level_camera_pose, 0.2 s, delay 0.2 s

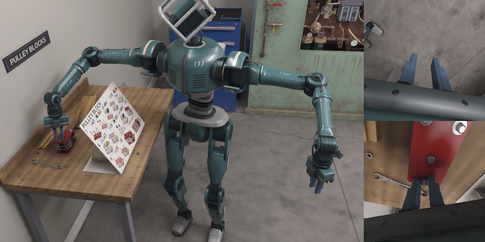R -641 956 1299, -1 97 -22, 93 9 36, 15. L 484 941 911, 0 100 0, 21 0 -98, 26. Base. Camera 1042, -2 56 83, 100 4 0
R340739575499597478593509536015 L621735478500600500521500402026 B500500500

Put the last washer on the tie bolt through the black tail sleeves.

R340739575499597478593509536030
